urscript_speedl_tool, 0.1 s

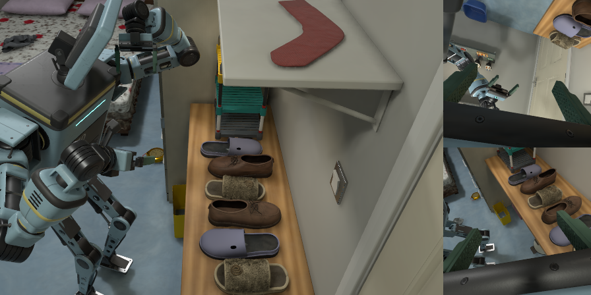R -212 706 790, 33 58 75, 94 -12 -32, 110. L -258 652 1175, 8 64 -76, 99 2 12, 110. Base. Camera 1152, 3 64 77, 100 -5 0

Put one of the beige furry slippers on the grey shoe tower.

speedl(in_tool([0.000, 0.000, 0.000, 0.00, 0.00, 0.00]), a=5) # right
rq_move(0) # right
speedl(in_tool([0.000, 0.000, 0.000, 0.00, 0.00, 0.00]), a=5) # left
rq_move(0) # left
set_base([0.087, -0.140, 0.03])
